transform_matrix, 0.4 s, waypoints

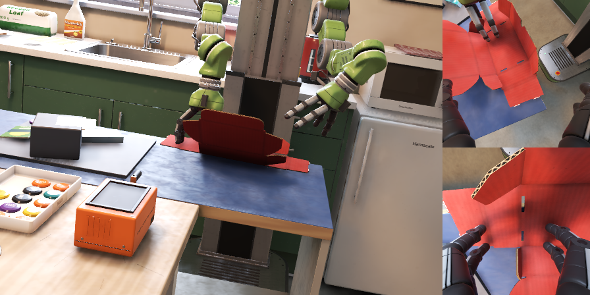R 470 -127 19, 18 -1 -98, 5 100 0, 99, tips 19 -58 146, 18 57 145, -18 57 147, -18 -57 147. L 453 145 104, -1 -51 -86, -87 43 -25, 126, tips 18 101 127, 18 -102 129, -18 -102 129, -18 102 129. Base. Camera 1889 56 452, -95 -8 -29, -13 98 14
right matrix: -0.983 0.051 0.175 0.470 0.051 0.999 -0.006 -0.127 -0.175 0.003 -0.984 0.019; gripper: 0.099; thumb: 0.019 -0.058 0.146; index: 0.018 0.057 0.145; middle: -0.018 0.057 0.147; ring: -0.018 -0.057 0.147
left matrix: -0.498 -0.867 -0.012 0.453 -0.740 0.433 -0.514 0.145 0.451 -0.247 -0.858 0.104; gripper: 0.126; thumb: 0.018 0.101 0.127; index: 0.018 -0.102 0.129; middle: -0.018 -0.102 0.129; ring: -0.018 0.102 0.129
base: 0.000 0.000 0.000

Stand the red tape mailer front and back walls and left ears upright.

right matrix: -0.983 0.056 0.172 0.468 0.051 0.998 -0.037 -0.129 -0.174 -0.027 -0.984 0.006; index: 0.018 0.058 0.148; ring: -0.018 -0.058 0.146
left matrix: -0.104 -0.994 0.026 0.457 -0.748 0.061 -0.661 0.148 0.656 -0.088 -0.750 0.086; thumb: 0.018 0.100 0.128; index: 0.018 -0.102 0.128; middle: -0.018 -0.103 0.128; ring: -0.018 0.102 0.128
